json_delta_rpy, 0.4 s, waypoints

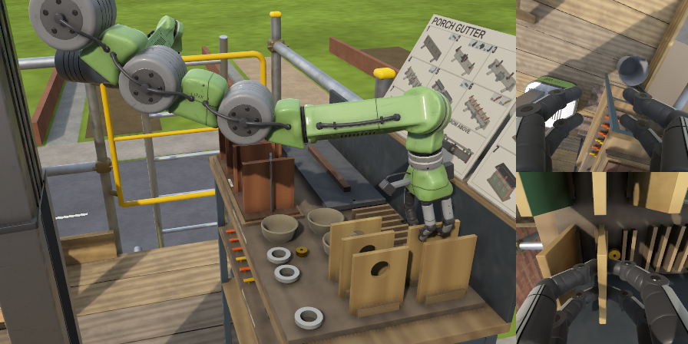R 679 -409 139, 17 0 -99, 4 100 0, 2, tips 19 -8 146, 18 9 146, -18 9 146, -18 -9 146. L 331 560 134, 0 0 -100, 97 26 0, 46, tips 18 31 146, 18 -31 147, -18 -31 147, -18 31 147. Base. Camera 123 -1152 685, 25 87 -43, 96 -29 -2

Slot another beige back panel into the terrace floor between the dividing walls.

{"right": {"position": {"x": -2.0, "y": 12.3, "z": 61.2}, "rotation": {"roll": -1.1, "pitch": -0.8, "yaw": 4.5}, "grip": 0.00, "thumb": {"thumb_x": -0.1, "thumb_y": 35.8, "thumb_z": -27.1}, "index": {"index_x": 0.0, "index_y": -48.4, "index_z": -44.2}, "middle": {"middle_x": 0.0, "middle_y": -49.0, "middle_z": -44.0}, "ring": {"ring_x": 0.0, "ring_y": 47.9, "ring_z": -42.0}}, "left": {"position": {"x": -0.3, "y": 0.0, "z": 0.1}, "thumb": {"thumb_x": 0.0, "thumb_y": 0.2, "thumb_z": -0.1}, "index": {"index_x": 0.0, "index_y": 0.3, "index_z": 0.1}, "middle": {"middle_x": 0.0, "middle_y": 0.3, "middle_z": 0.1}, "ring": {"ring_x": 0.0, "ring_y": 0.3, "ring_z": 0.1}}, "base": {"forward": 0.1, "left": 0.0, "turn_left": 0.0}}
